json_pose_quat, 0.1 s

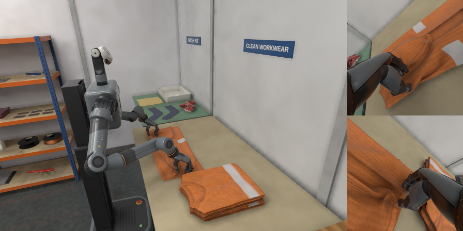R 440 -319 32, -7 0 -100, 100 3 -7, 33, tips 17 22 123, 26 71 125, 6 71 124, -15 71 121. L 325 193 32, -9 -2 -100, -99 -8 9, 32, tips 17 -22 123, 26 -71 124, 6 -71 124, -15 -71 121. Base. Camera 225 -1308 791, 17 91 -38, 98 -21 -6
{"right": {"position": [0.440, -0.319, 0.032], "rotation": [0.025, -0.695, -0.718, 0.028], "gripper": 0.033, "thumb": [0.017, 0.022, 0.123], "index": [0.026, 0.071, 0.125], "middle": [0.006, 0.071, 0.124], "ring": [-0.015, 0.071, 0.121]}, "left": {"position": [0.325, 0.193, 0.032], "rotation": [0.038, 0.733, -0.679, -0.028], "gripper": 0.032, "thumb": [0.017, -0.022, 0.123], "index": [0.026, -0.071, 0.124], "middle": [0.006, -0.071, 0.124], "ring": [-0.015, -0.071, 0.121]}, "base": [0.000, 0.000, 0.000]}

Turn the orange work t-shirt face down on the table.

{"right": {"position": [0.437, -0.319, 0.043], "rotation": [0.042, -0.694, -0.717, 0.046], "middle": [0.006, 0.072, 0.124]}, "left": {"position": [0.326, 0.193, 0.042], "rotation": [0.050, 0.732, -0.678, -0.040], "gripper": 0.033}}
